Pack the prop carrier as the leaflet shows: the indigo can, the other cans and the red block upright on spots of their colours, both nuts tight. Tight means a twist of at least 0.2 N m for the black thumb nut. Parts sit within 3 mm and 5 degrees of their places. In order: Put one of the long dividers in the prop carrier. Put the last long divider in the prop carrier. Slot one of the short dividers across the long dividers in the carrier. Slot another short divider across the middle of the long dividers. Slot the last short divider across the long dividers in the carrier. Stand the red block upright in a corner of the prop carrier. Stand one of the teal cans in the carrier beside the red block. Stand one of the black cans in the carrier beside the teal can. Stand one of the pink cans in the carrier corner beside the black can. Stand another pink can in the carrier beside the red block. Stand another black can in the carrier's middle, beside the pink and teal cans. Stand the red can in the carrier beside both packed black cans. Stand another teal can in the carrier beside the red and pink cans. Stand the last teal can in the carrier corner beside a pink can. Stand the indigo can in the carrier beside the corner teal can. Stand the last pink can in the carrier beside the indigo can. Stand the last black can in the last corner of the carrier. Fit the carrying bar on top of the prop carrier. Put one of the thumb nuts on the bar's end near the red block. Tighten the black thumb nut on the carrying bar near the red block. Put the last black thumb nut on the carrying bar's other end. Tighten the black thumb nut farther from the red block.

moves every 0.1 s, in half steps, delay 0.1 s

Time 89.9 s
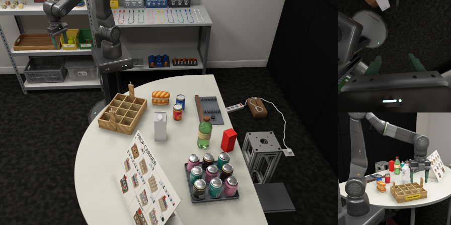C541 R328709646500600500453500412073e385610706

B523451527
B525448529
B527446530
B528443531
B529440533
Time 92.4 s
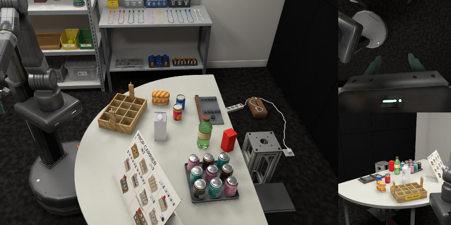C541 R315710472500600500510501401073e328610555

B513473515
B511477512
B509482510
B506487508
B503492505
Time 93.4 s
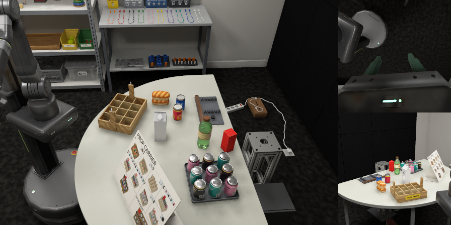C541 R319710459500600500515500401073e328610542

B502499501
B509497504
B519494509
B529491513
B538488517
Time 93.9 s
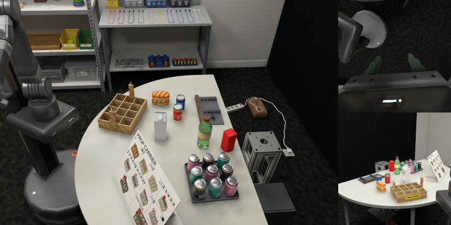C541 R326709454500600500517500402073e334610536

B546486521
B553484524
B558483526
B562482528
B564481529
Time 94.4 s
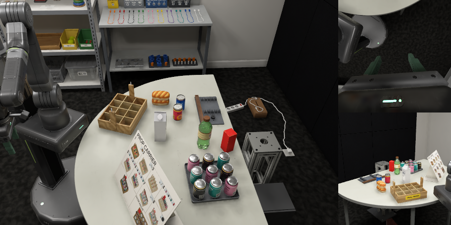C541 R354710436500600500525500403073e358610517

B564481529
B563482529
B561482528
B557483526
B551485523
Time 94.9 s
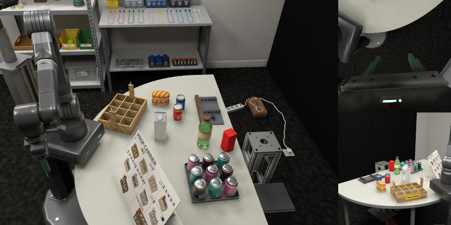C541 R397710415499600500537501407073e388610498

B544487520
B536489516
B527491512
R497498503 B517494508
B508498504
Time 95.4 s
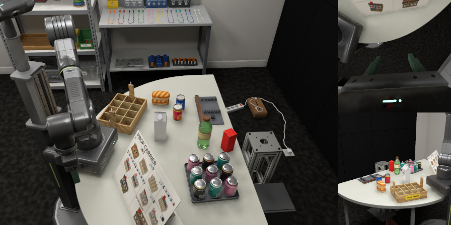C541 R418710407499600500542501409073e404610489

hold
hold
hold
hold
hold
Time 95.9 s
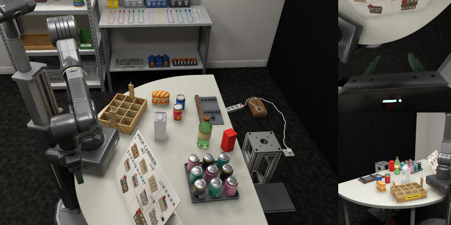C541 R419710407500600500542500409073e405610489

hold
R512502510
R527504520
R549508535
R572512550
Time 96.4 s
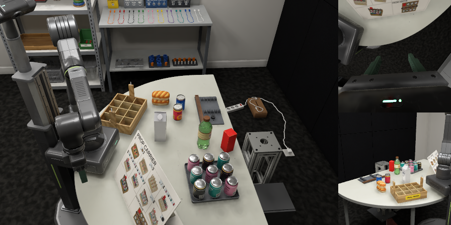C541 R427711413499600500542500409073e405610491

R590514562
R600516572
R605518574
R607520573
R607520573501498497500
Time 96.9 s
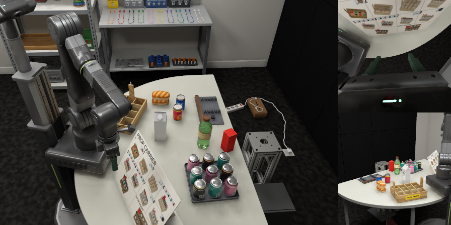C541 R454716432499600500542500409073e406609494

R607520573
R607518573
R606518571
R606518571
R607518573
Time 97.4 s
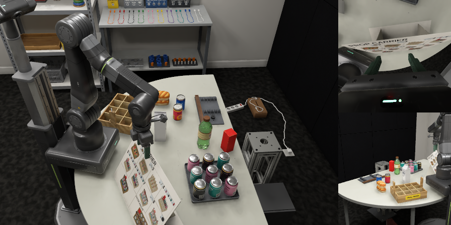C541 R483721451499600500543500410073e417611492

R607520573502498499500
R607520573
R608518573
R606518571
R606518571
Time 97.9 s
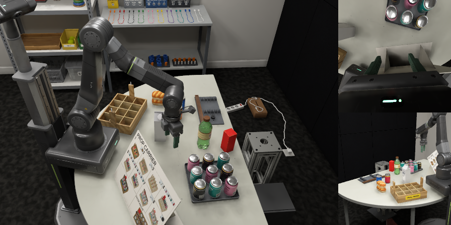C541 R512726471499600500544500410073e437616494

R606518571
R606518571
R606518571
R606518571
R604518572499498498500
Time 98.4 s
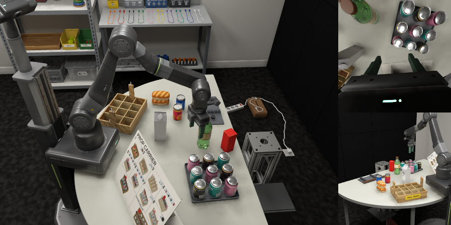C541 R538731488499600500544500410073e459626501

R604518572
R606518571
R605522569
R603526568
R600536567
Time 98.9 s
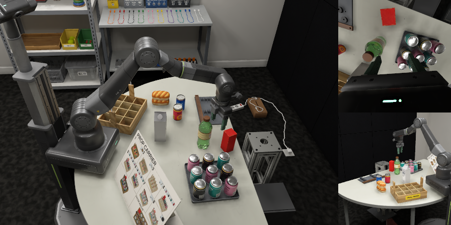C541 R570738510499600499544500410073e481645511

R592548562
R571560548
R551564532501498497500
R527552515
R510536505
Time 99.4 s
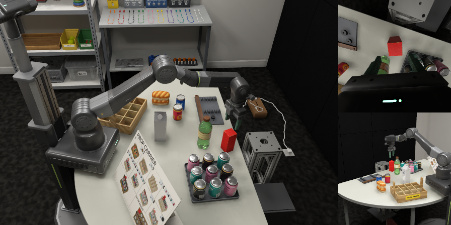C541 R585753520499600499545500411073e495668518

R500516500
hold
hold
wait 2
R496498495
hold
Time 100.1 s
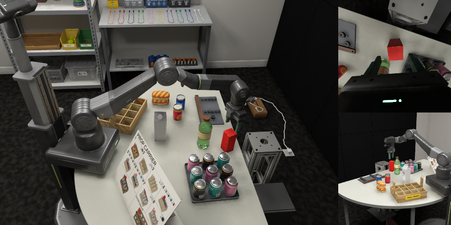C541 R585755520500600500545500411073e496669518

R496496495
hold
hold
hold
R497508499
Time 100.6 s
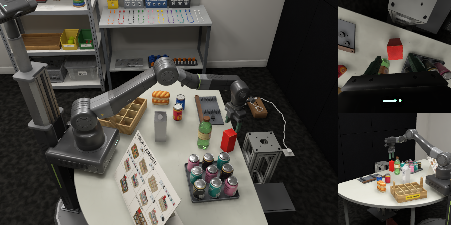C541 R585754519500600500545500411073e495669518

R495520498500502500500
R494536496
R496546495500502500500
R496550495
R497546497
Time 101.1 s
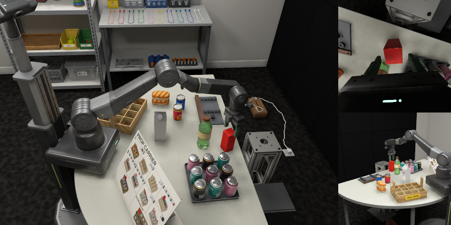C541 R584764519500600500544500410073e497672518

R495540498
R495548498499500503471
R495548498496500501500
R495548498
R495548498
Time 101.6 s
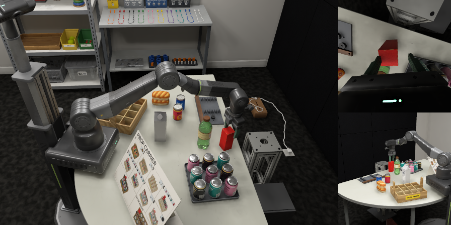C541 R584764519498600505544505410068e498674517

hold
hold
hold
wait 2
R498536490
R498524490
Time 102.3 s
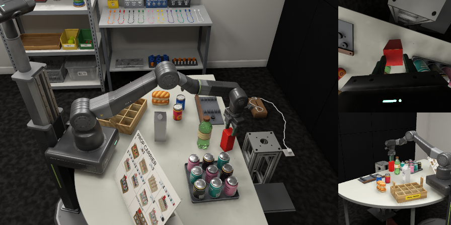C541 R584764520499600504544504410046e498674517

R498508490
R499494492492500496514
R497478499
R495464504495502498530
R492462507
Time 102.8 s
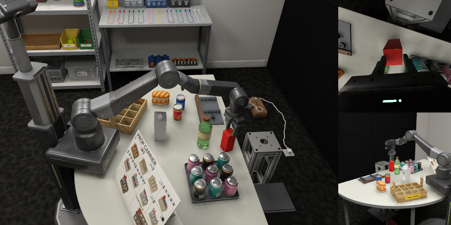C541 R584760519499600500543501410074e496670518

R493470509500502500500
R496478506500502500500
R498486501
hold
hold
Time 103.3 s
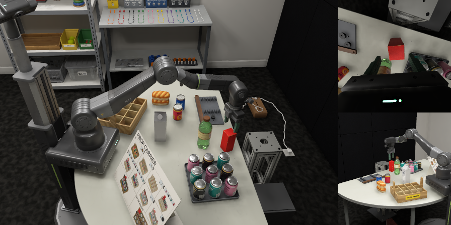C541 R583755521500600500542500409074e495668519

R497498499
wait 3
R498514494
R499530492500502500500
R501550491
R499558492
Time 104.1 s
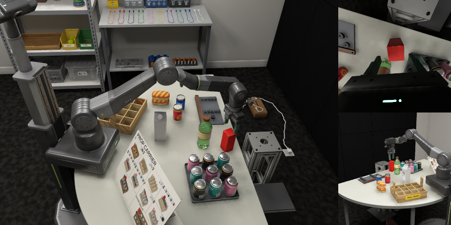C541 R583762520499600500541500409074e497671518

R498550494
R497532499501500497470
R498514501
R497504499500500500500
hold
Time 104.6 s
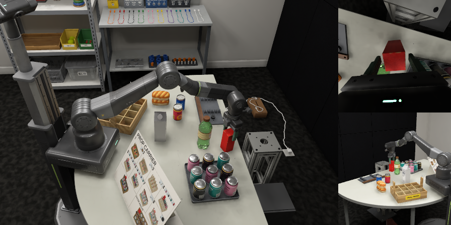C541 R583770519500600500541500409074e498674518

R497500499
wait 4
R497498499500500500490
R497496499
R497486499
R497470499
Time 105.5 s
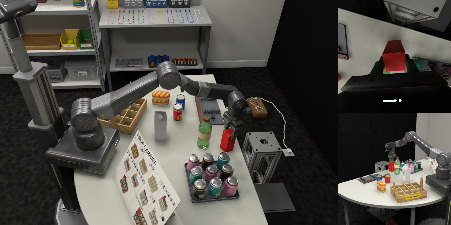C541 R583769519499600500541500409052e498674518

R496448501
R490430508500502500500
R477424524500504500500
R460432541500508500500
R441444565500512500500
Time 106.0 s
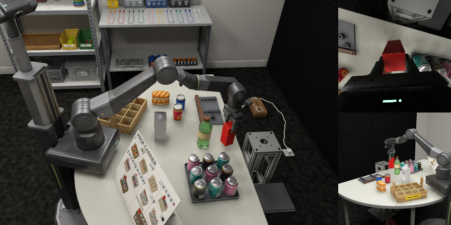C541 R579753525500600500538500408052e492663520

R428454581500514500500
R422466587500514500500
R420476588500514500500
R415484587501516502500
R413486586501516502500
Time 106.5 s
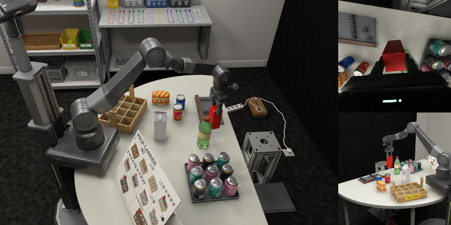C541 R558745548500600500525500403052e476647531

R412486584502516499500
R409484581502516499500
R405484576500516500500
R401486573501516502500
R400486570501516502500
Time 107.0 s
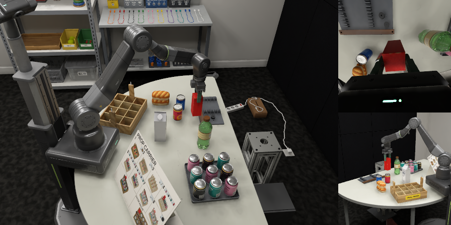C541 R536742568500600500511500401052e460636539

R396484565500516500500
R392484560500516500500
R390486554500516500500
R388486549501516502500
R386486543501516502500
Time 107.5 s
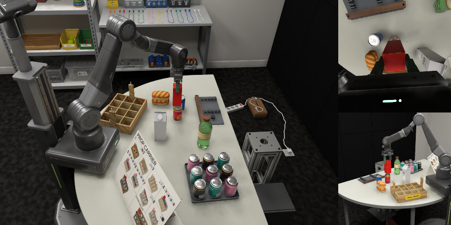C541 R504739587500600500494500400052e442627543

R384486537500516500500
R383486535500516500500
R382490534503514501500
R384496533501514502500
R390510531501516502500
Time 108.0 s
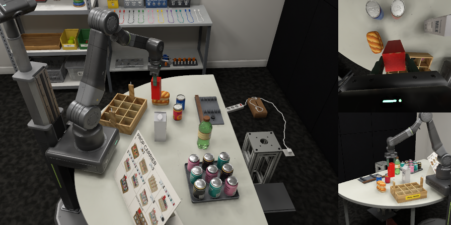C541 R472737597500600500479500402052e424621542

R399524527500514500500
R422538521500510500500
R447546513501506502500
R474542505
R492530501
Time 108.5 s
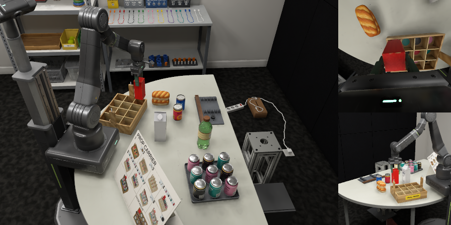C541 R454746602500600500471500404052e418622548

R497514499
hold
R501498497
hold
hold
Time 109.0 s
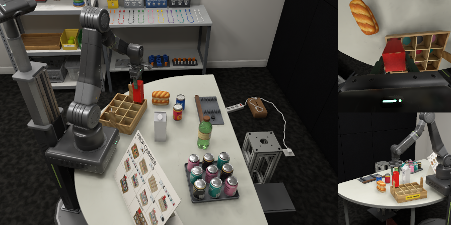C541 R454749602500600500471500404052e418623549

hold
hold
R502498499
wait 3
R499506498500502500500
R499514498
